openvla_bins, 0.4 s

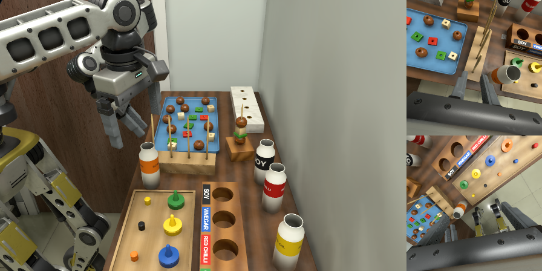R -125 -23 582, 3 80 60, -47 54 -69, 110. L -169 -19 828, 57 69 44, 0 53 -85, 28. Base. Camera 551, 0 -85 -53

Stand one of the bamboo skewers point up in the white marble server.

128 128 128 128 128 128 255 149 141 136 128 128 128 65 128 128 128
